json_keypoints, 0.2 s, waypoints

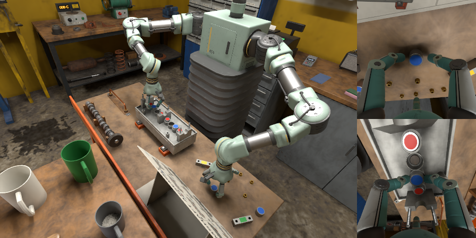R 415 -140 122, -1 -1 -100, 79 -62 0, 92, tips 0 -24 146, 21 13 147, -98 56 127. L 447 389 28, -1 0 -100, 37 -93 0, 106, tips 0 35 146, 31 -18 147, -97 -56 127. Base. Camera 885 609 780, -50 -57 -65, -77 63 5
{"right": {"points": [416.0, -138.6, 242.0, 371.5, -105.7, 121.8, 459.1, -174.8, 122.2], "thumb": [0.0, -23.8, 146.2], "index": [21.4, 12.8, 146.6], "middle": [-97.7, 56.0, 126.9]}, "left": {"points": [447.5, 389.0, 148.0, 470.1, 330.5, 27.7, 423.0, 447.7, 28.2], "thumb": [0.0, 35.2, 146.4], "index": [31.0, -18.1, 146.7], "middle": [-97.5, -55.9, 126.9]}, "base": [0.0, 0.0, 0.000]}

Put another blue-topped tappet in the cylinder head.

{"right": {"points": [415.7, -138.7, 241.7, 376.9, -110.3, 121.5, 453.2, -170.4, 121.9], "thumb": [0.0, -22.8, 146.1], "index": [19.5, 9.9, 145.7], "middle": [-97.9, 56.1, 126.7]}, "left": {"points": [447.1, 389.1, 148.0, 469.7, 331.5, 27.9, 423.4, 446.9, 28.2], "thumb": [0.0, 30.6, 146.4], "index": [28.1, -16.1, 146.8], "middle": [-97.8, -56.0, 126.7]}, "base": [-0.3, -0.1, 0.000]}
